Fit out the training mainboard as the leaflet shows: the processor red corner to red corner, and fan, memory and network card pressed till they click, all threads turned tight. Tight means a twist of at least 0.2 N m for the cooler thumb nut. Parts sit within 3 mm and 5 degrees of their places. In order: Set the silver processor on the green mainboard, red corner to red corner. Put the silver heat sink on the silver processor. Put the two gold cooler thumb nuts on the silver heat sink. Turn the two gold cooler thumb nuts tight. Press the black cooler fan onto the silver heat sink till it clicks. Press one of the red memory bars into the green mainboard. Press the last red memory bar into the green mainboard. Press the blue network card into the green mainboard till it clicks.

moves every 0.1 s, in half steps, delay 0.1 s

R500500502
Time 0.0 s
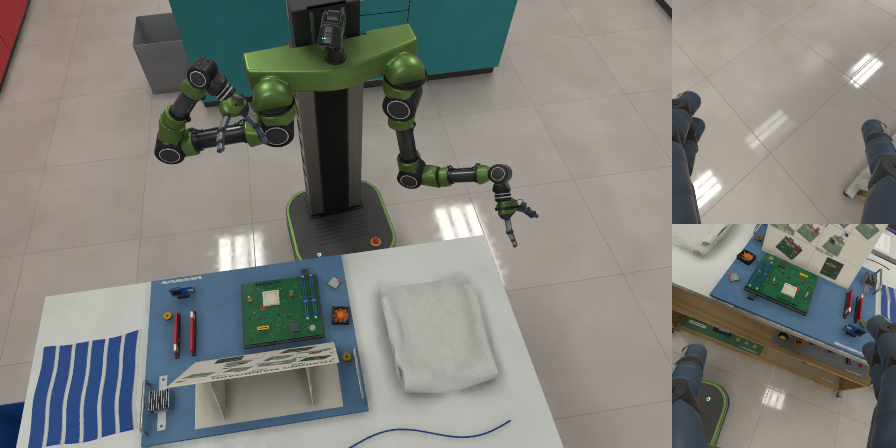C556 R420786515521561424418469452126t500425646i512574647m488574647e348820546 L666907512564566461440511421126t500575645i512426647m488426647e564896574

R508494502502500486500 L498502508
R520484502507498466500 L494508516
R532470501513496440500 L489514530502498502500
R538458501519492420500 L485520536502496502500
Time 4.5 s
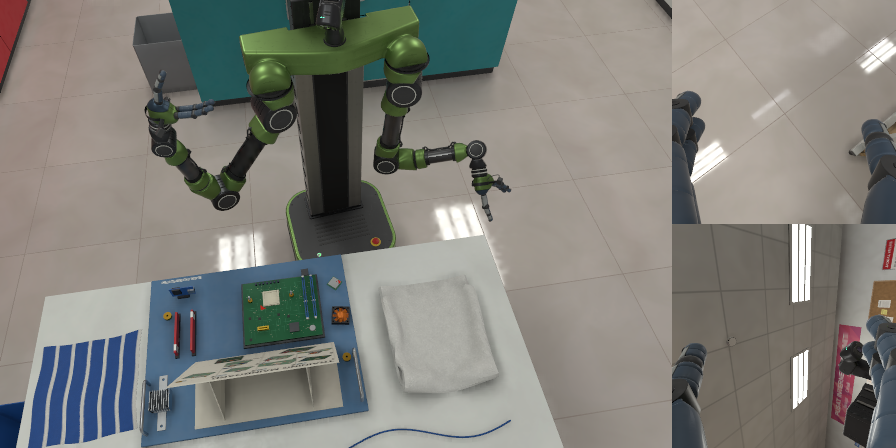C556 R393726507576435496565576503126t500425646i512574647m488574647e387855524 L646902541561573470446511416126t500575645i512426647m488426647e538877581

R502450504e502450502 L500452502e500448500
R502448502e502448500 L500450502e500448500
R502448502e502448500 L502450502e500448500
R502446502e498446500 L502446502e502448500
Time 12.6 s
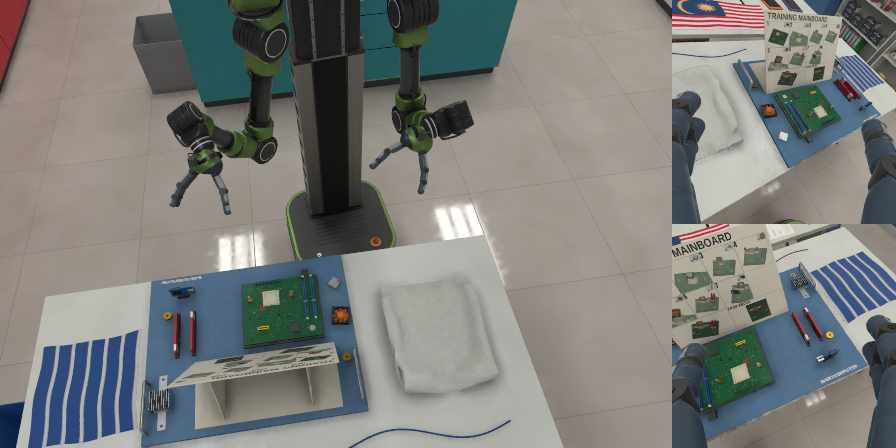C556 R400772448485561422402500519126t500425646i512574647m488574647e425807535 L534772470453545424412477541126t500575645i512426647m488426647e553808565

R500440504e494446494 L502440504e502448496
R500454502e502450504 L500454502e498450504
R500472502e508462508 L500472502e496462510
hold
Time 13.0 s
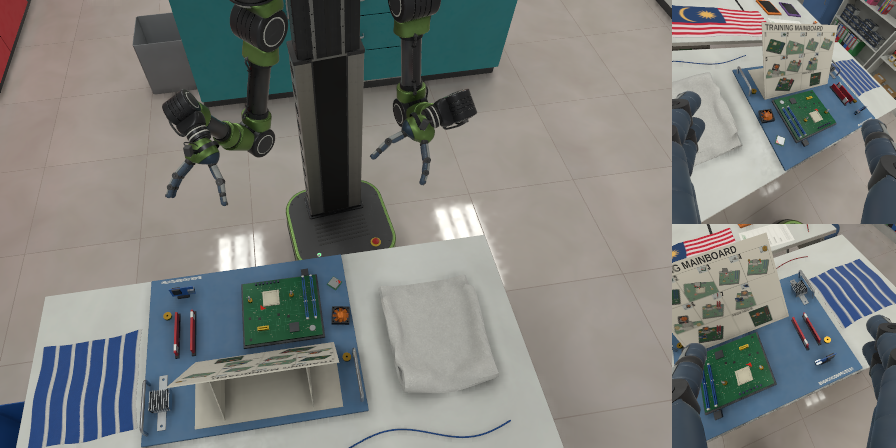C556 R400764448485561422402500519126t500425646i512574647m488574647e425798535 L535764470453545424412477541126t500575645i512426647m488426647e553800565

hold
hold
R502498502
hold
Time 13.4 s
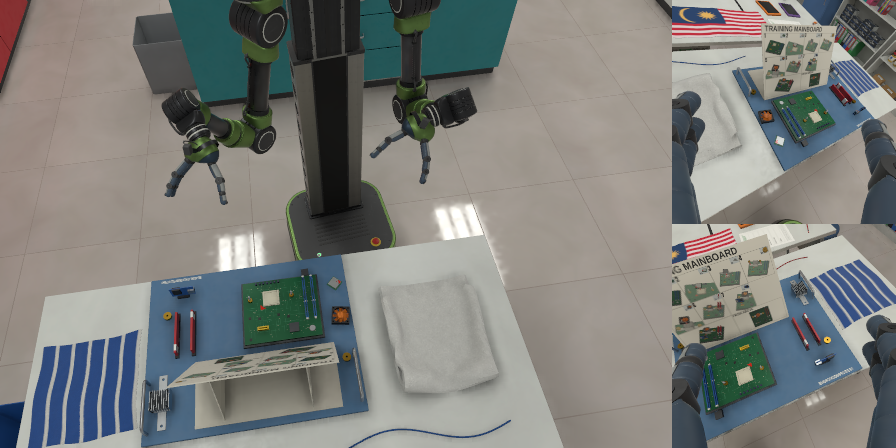C556 R400764448485561422402500519126t500425646i512574647m488574647e426797535 L535764471453545424412477541126t500575645i512426647m488426647e553799566

hold
hold
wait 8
R522522500506494498500t500508500i500492500m500492500
R548548497510488496500t500512500i500488500m500488500
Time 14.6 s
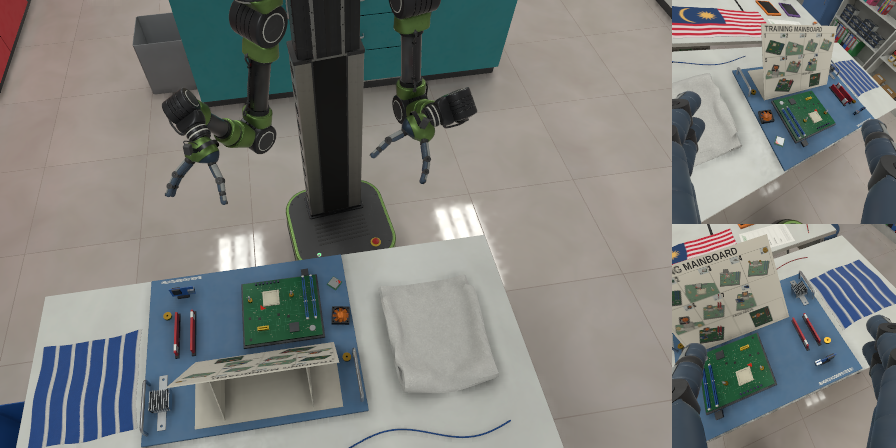C556 R401764448485562423402500519126t500427646i512572647m488572647e426798536 L535763471453545424412477541126t500575645i512426647m488426647e553799566

R576580491516480494500t500511500i500489500m500489500
R594596490520476496500t500510499i500490499m500490499 L502500502
R604606488522472500500t500511500i500489500m500489500
R606610490524470502500t500511500i500489500m500489500
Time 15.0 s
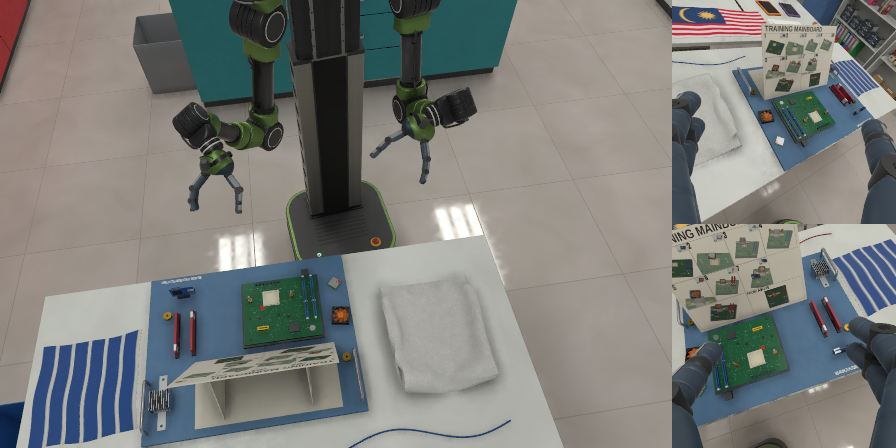C556 R415780447496570429400500506097t500442646i512556647m488556647e434799541 L535763470453545424412477541126t500575645i512426647m488426647e553799566

R608612490524468506500t500512500i500488500m500488500
R606612490524466508500t500511497i500489496m500489496
R606612488522464510500t500511492i500488491m500488491
R606612488520462512500t500513486i500487485m500487485
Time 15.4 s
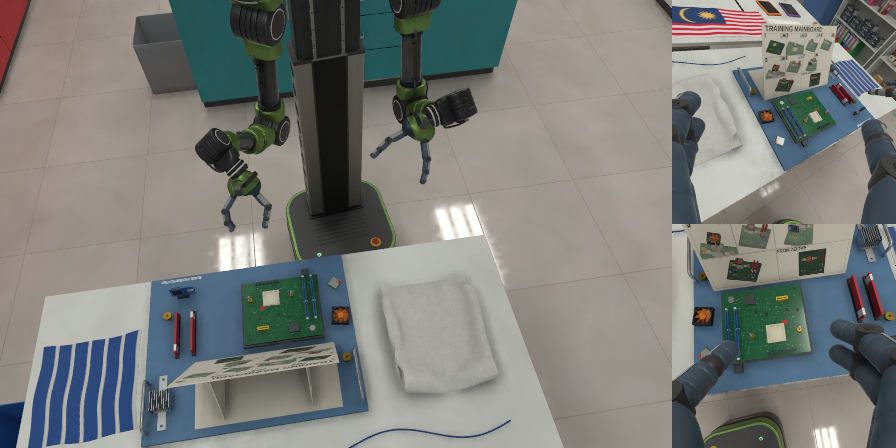C556 R434799445505579439401496487067t500457643i512541643m488541643e438800545 L535764470453545424412477541126t500575645i512426647m488426647e553799566

R606612488520460514500t500510492i500494496m500494496
R608612488520458516500t500511497i500494499m500494499
R608610488520458518500t500503495i500497495m500497495
R608610488518456518500t500506498i500495497m500495497
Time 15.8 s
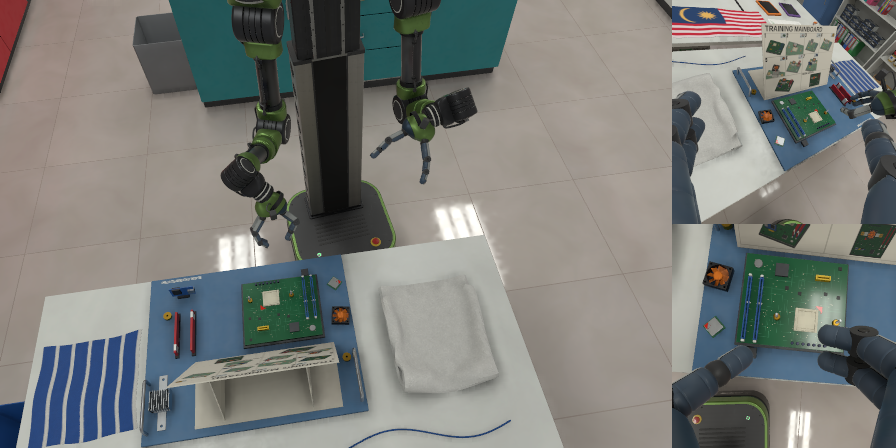C556 R452819443510586451408489463045t500470634i512531635m488531635e440800544 L535764471453545424412477541126t500575645i512426647m488426647e553799566

R606610488520456518500t500497497i500502497m500502497
R606612488520456518500t500501498i500500499m500500499
R606612486524456518500t500497498i500501498m500501498
R606612486526458518500i500500498m500500498
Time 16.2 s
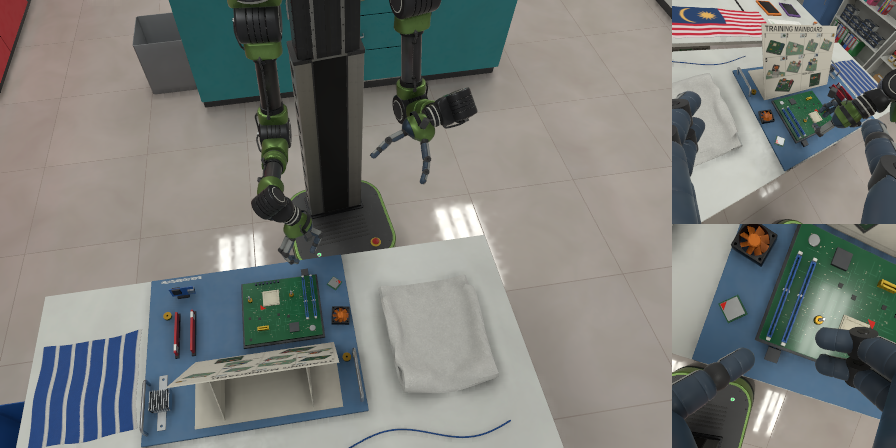C556 R470839441510593464422485440044t500470630i512530632m488530632e443799535 L535764470453545424412477541126t500575645i512426647m488426647e553799566

R600612486534460519500
R590612488540466519500
R568604489544474517500
R544590495544482515500
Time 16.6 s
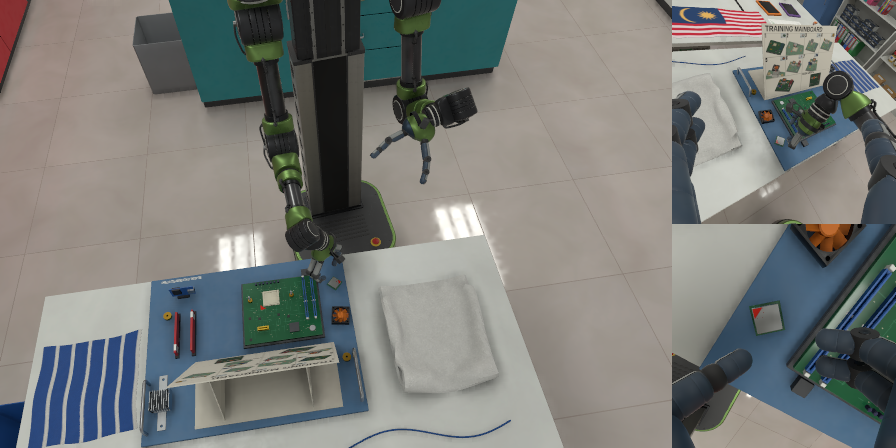C556 R486858438505599486438492422046t500468630i512531631m488531631e451792516 L535764470453545424412477541126t500575645i512426647m488426647e553799566

R520560500532490511500
R506530504518496504500
hold
hold
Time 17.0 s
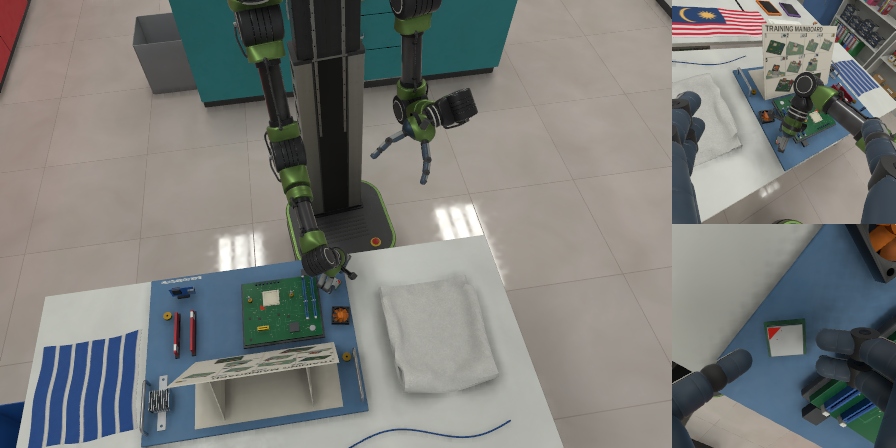C556 R489866438500600501441501419046t500468630i512531631m488531631e455785504 L535764470453545424412477541126t500575645i512426647m488426647e553799566

hold
hold
Lt500493500i500507500m500507500
R498502502 Lt500488500i500512500m500512500
